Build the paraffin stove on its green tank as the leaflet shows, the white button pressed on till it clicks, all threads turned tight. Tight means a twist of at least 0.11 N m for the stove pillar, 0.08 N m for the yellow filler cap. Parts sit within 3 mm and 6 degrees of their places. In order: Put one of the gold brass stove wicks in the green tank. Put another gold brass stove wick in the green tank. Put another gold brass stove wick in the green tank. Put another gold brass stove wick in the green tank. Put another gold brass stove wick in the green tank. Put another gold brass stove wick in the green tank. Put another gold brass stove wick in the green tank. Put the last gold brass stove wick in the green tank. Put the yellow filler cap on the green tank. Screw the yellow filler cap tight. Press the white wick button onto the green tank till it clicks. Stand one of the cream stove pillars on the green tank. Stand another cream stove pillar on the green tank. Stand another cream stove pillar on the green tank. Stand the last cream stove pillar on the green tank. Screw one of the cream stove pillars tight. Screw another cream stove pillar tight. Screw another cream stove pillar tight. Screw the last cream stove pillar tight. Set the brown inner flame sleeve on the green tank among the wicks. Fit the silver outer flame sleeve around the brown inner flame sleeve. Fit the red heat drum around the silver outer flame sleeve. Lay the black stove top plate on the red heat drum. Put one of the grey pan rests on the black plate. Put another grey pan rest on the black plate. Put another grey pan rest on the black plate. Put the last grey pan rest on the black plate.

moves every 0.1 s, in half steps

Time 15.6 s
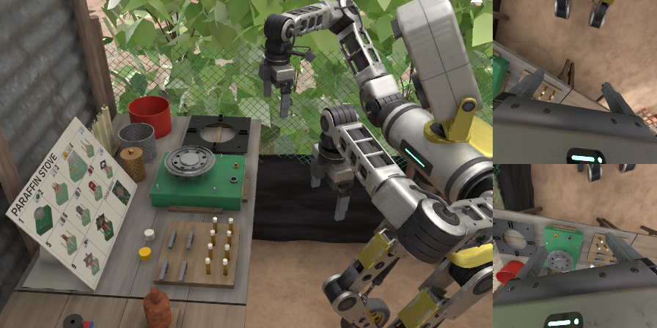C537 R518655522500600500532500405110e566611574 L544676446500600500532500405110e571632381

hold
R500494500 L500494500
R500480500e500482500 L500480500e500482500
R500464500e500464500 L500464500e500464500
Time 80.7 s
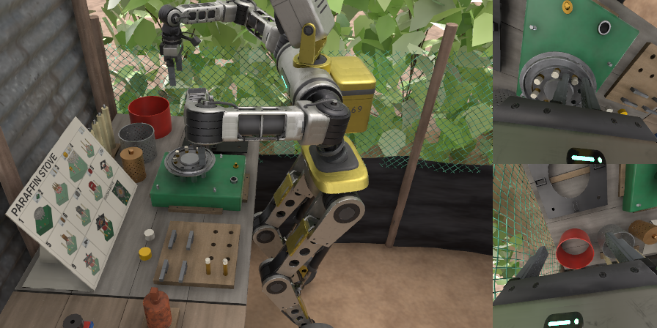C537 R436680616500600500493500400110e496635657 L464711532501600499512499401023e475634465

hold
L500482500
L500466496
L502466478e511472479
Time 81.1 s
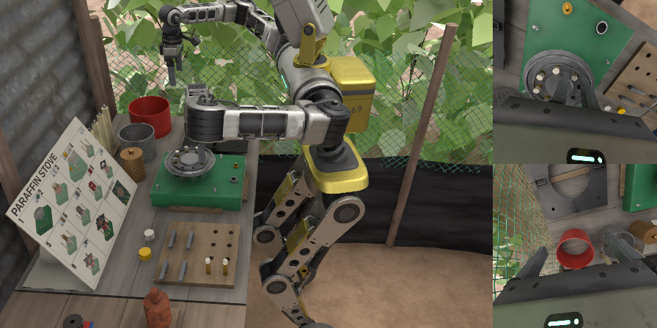C537 R436680617500600500493500400110e496635657 L464706531501600499512499401023e475632464

L506474456
L507484427
L512494404
L513504391500500500500
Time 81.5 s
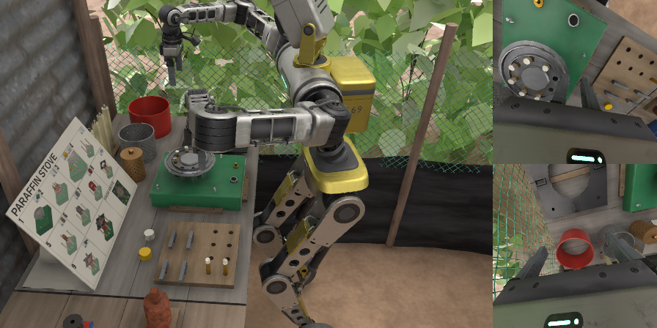C537 R436680616500600500493500400110e496635657 L466703514500600500512500401023e481628450

L514510389
L513514391
L513516391e572508417
L513518391e577508425
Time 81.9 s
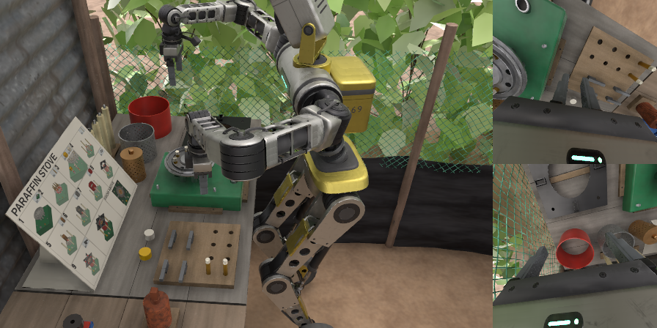C537 R436680616500600500493500400110e496635657 L468706493500600500512500401023e495630430

L512518392e582514431
L512520392500500500500e588520437
L512522392e590522445
L512522392e584520458
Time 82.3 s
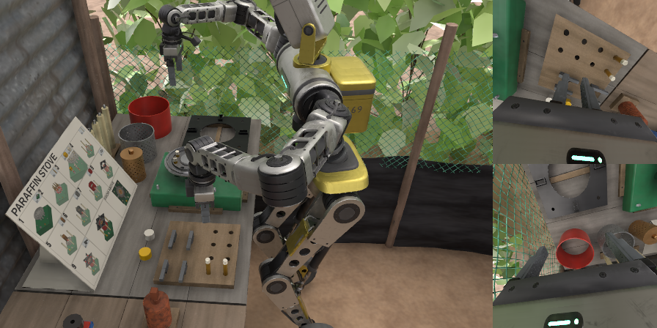C537 R436680616500600500493500400110e496635657 L471710470500600501511500401023e514634416

L513524395
L510526403
L510530415
L507528443
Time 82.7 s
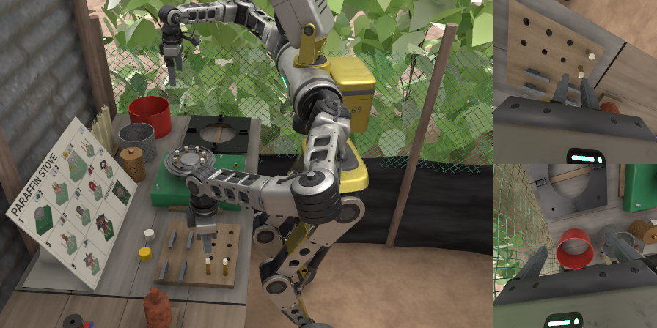C537 R436680616500600500493500400110e496635657 L473717447500600500512500401023e530639410

L503524469
L501514487
hold
hold
hold
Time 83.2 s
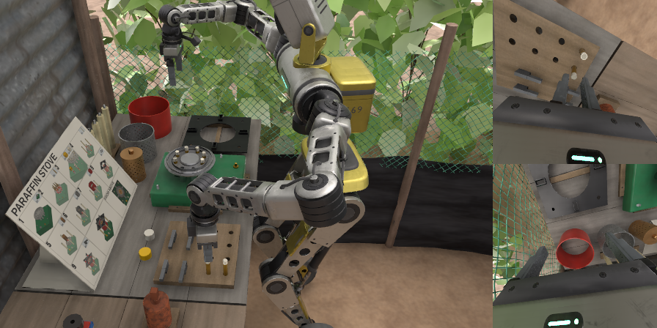C537 R436680617500600500493500400110e496635657 L473719444500600500512500401023e532640409

hold
L499514502
L497528501
L497532501
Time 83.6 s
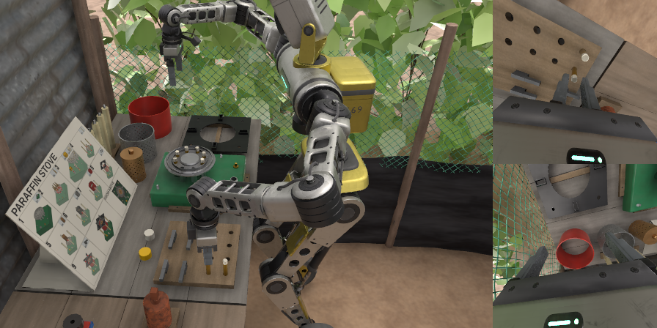C537 R436680617500600500493500400110e496635657 L473722444500600500512500401023e530641409

L499524502
L499514502
hold
L500500500
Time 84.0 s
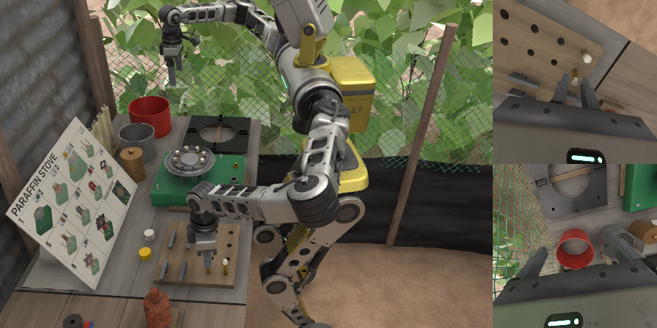C537 R436680616500600500493500400110e496635657 L473726445500600500512500401023e529642410

L500498500500500500484
hold
L500500500
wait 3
L500478500
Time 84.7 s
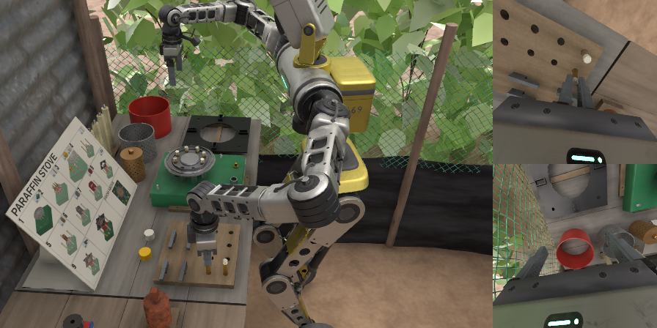C537 R436680616500600500493500400110e496635657 L473726445500600500512500401010e529642410

L500454500
L498438508
L495436520
L487436544500500500500
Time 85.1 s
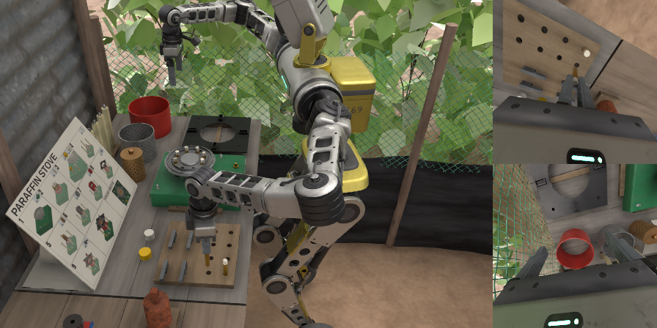C537 R436680616500600500493500400110e496635657 L472714447500600500512500401010e531640409

L478442566
L475452583
L472462591e423466530
L472472595e418466539
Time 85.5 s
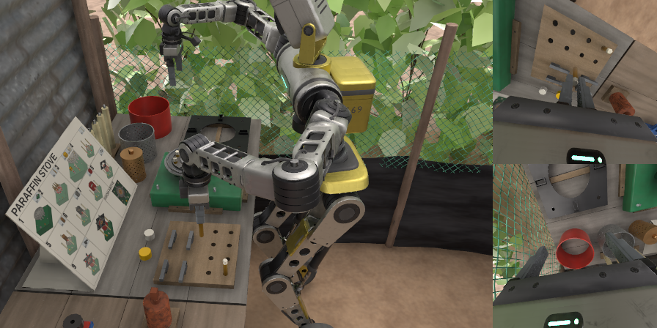C537 R436680616500600500493500400110e496635657 L467703463500600500512500401010e518634414

L469478596e418472546
L469480596e422476551
L471480597
L471480597
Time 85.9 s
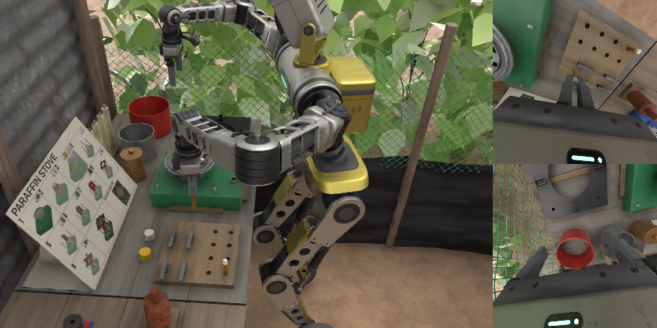C537 R436680616500600500493500400110e496635657 L462699482500600500512500401010e500628426

L471480597
L469480596
L469480596e444482580
L471482597
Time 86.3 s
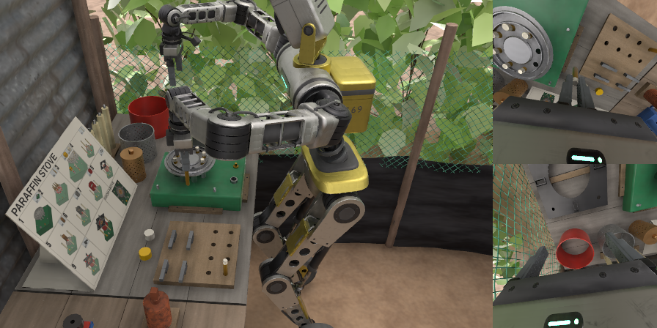C537 R436680616500600500493500400110e496635657 L455694506500600500512500401010e486625442

L472486595
L474494585
L478500571
L486510545
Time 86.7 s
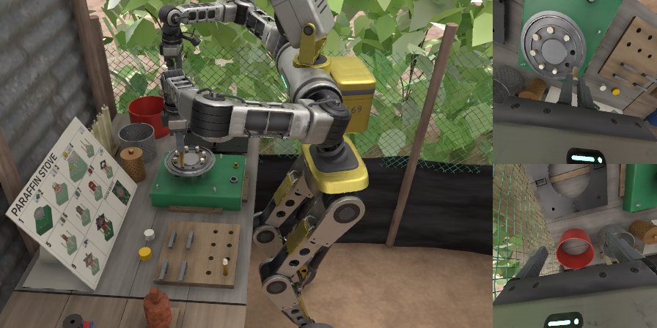C537 R436680617500600500493500400110e496635657 L449692524500600500512500401010e478625459

L494514522
L496512507
hold
hold
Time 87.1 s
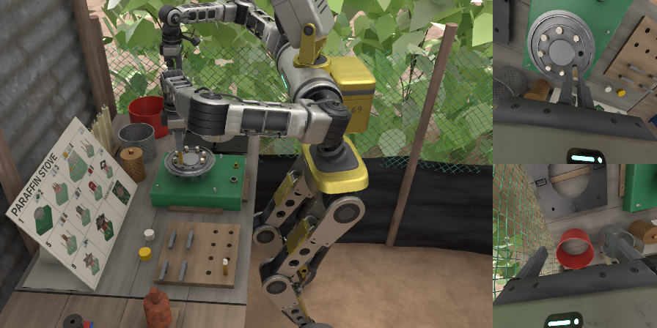C537 R436680616500600500493500400110e496635657 L448695527500600500512500401010e477626462

hold
hold
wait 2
L501514498502500501500
L501532498503500499500
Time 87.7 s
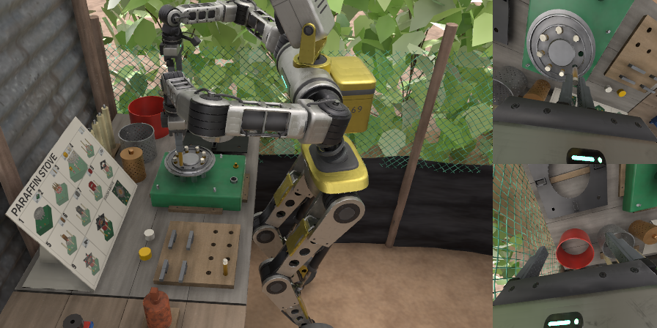C537 R436680617500600500493500400110e496635657 L448697527500600501512501401010e477627462

L500550500
L500558500
L500556500
L500546500
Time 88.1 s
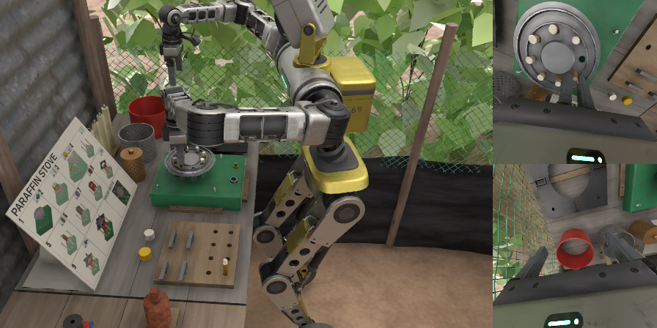C537 R436680617500600500493500400110e496635657 L448708527500600501512501401010e475633462

L500528500
hold
hold
hold
L500500500500500500513
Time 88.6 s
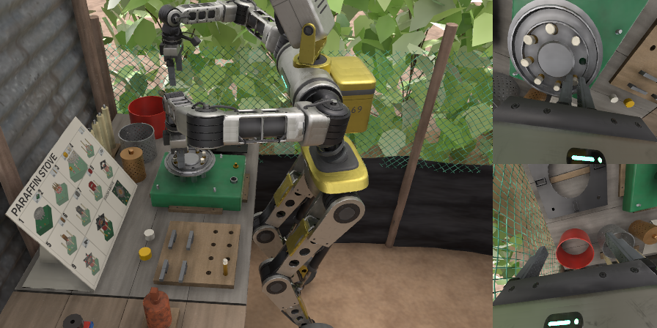C537 R436680617500600500493500400110e496635657 L448711527500600501512501401010e475635463

hold
hold
hold
hold
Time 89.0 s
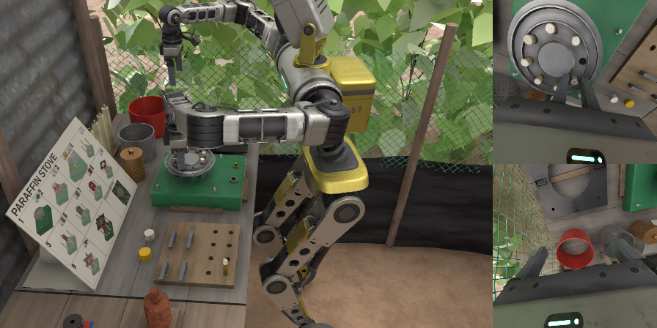C537 R436680616500600500493500400110e496635657 L448711527500600501512501401023e475635463

hold
hold
hold
hold
hold
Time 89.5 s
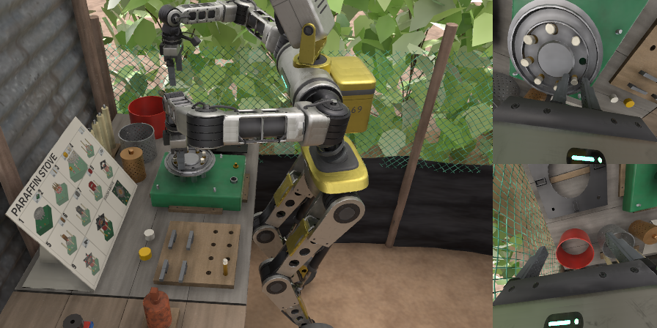C537 R436680616500600500493500400110e496635657 L448711527500600501512501401023e475635463

L500484500e502484501
L502468497
L508466484
L515472467
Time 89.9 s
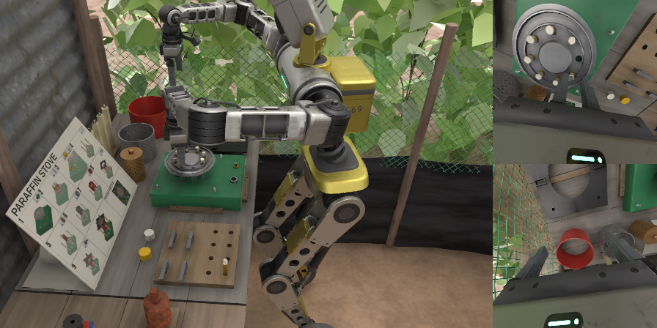C537 R436680617500600500493500400110e496635657 L449706526500600501512501401023e476631461

L526482443
L535492420
L539502409
L541506406
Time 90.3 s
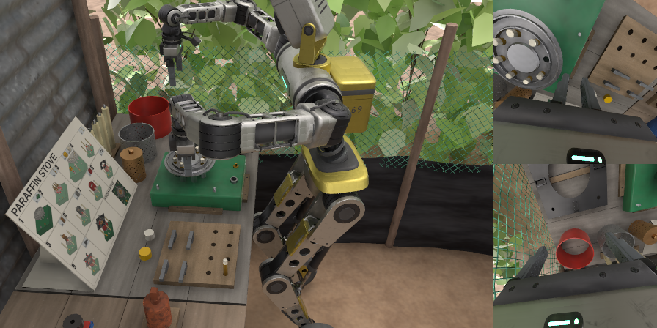C537 R436680616500600500493500400110e496635657 L456703510500600501512501401023e483629445

L541510406e558498421
L541514406498500499500
L542514409
L542516409
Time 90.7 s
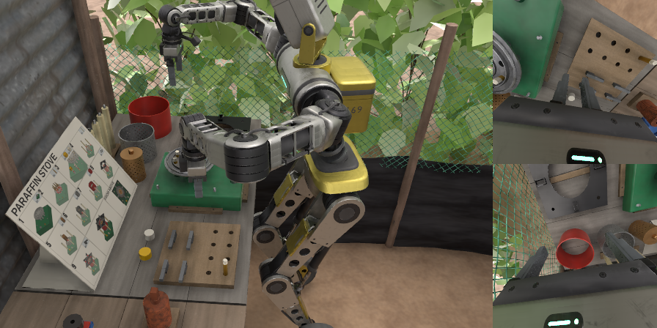C537 R436680617500600500493500400110e496635657 L466706487500600501512501401023e497630428

L540518407
L540518407
L540518407e591516451
L540520407497500501500
